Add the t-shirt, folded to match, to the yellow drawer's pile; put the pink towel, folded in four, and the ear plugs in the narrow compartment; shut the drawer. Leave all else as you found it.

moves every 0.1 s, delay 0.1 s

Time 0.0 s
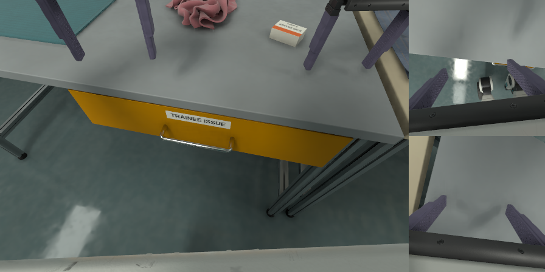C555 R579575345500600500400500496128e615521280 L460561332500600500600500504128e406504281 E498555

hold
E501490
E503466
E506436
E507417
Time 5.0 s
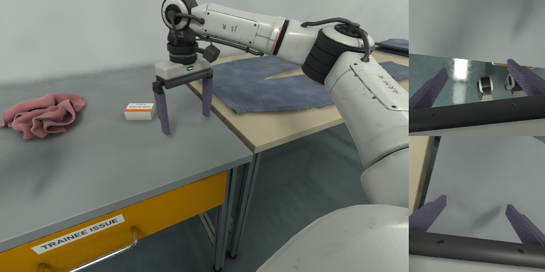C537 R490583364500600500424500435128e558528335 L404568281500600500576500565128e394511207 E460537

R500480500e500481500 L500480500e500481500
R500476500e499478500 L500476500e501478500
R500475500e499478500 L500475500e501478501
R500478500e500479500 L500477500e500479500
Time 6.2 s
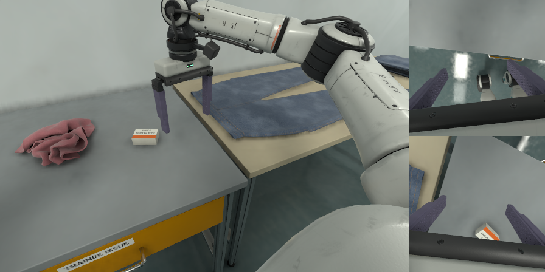C537 R490581365500600500424500435128e558527335 L404567281500600500576500565128e394510207 E460537

R500479500e500479500 L501479500e500479500
R500479500e500479500 L500479500e500479500
R500479500e500479500 L500479500e500479500
R500480500e501480500 L500480500e500480500
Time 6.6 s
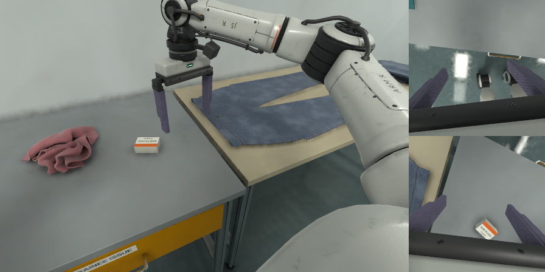C537 R490581365500600500424500435128e558527335 L404567281500600500576500565128e394510207 E460537

R500484500e501482500 L500484500e499482500
R500490500e501486500 L500490500e499486499
Le499493499
hold
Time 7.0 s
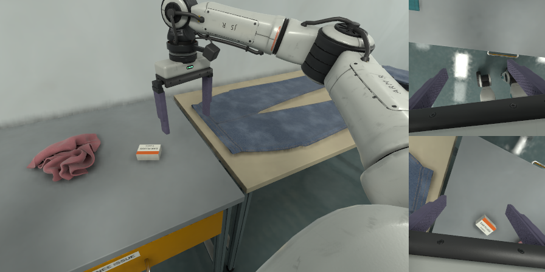C537 R490583364500600500424500435128e558529336 L404568281500600500576500565128e394512207 E460537

hold
hold
hold
L500499500 B498500499
B489500494
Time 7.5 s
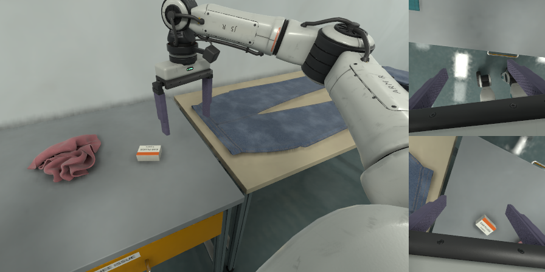C537 R490583364500600500424500435128e559529335 L404568281500600500576500565128e394512207 E460537

B477500487
B464501480
R503498499 B453501474
L501499500 B445501469
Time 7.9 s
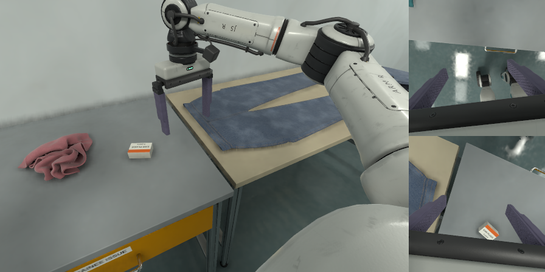C538 R490583364500600500424500435128e562529332 L404568281500600500576500565128e396512206 E460537

B440502466
B438502465
B438502465
B441502466
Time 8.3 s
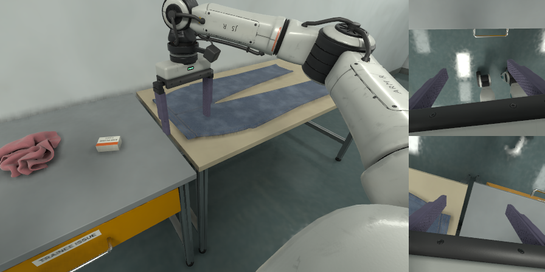C537 R490583365500600500424500435128e562529332 L404568281500600500576500565128e396512207 E460537

R500500500 B446502469
B454501474
B464501480
B476501486
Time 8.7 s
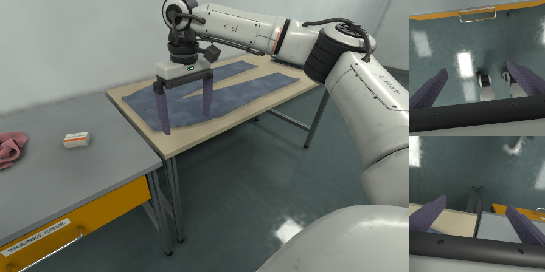C537 R490583365500600500424500435128e560529334 L404568281500600500576500565128e395512207 E460537

R498501501 L498501500 B489500493
hold
hold
hold
